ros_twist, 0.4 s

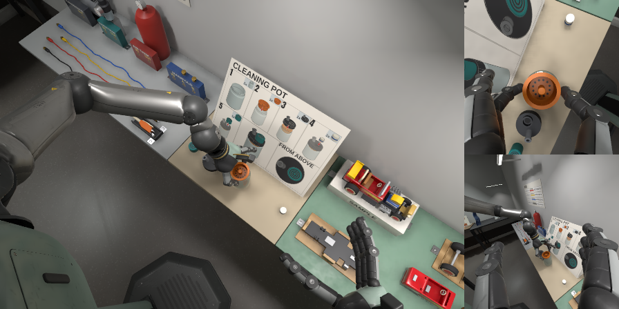R 509 -107 438, 15 98 -10, 98 -16 -11, 126, tips 0 -75 145, 23 74 147, 0 74 147, -23 74 147. L 528 204 96, 28 -25 -93, -79 -61 -8, 59, tips 0 40 145, 23 -82 144, 0 -37 147, -23 -78 145. Camera 346 -81 999, 20 35 -92, 84 -54 -3

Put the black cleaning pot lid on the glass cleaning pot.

right_twist: {linear: {x: 0.001, y: 0.000, z: 0.000}, angular: {x: 0.00, y: 0.00, z: 0.00}}
right_gripper: {position: 0.126}
right_thumb: {thumb_x: 0.000, thumb_y: 0.000, thumb_z: 0.000}
right_index: {index_x: 0.000, index_y: 0.000, index_z: 0.000}
right_middle: {middle_x: 0.000, middle_y: 0.000, middle_z: 0.000}
right_ring: {ring_x: 0.000, ring_y: 0.000, ring_z: 0.000}
left_twist: {linear: {x: -0.009, y: 0.009, z: 0.044}, angular: {x: 0.00, y: 0.00, z: 0.00}}
left_gripper: {position: 0.080}
left_thumb: {thumb_x: 0.000, thumb_y: 0.009, thumb_z: 0.001}
left_index: {index_x: 0.000, index_y: -0.035, index_z: -0.026}
left_middle: {middle_x: 0.000, middle_y: -0.014, middle_z: 0.000}
left_ring: {ring_x: 0.000, ring_y: -0.038, ring_z: -0.025}
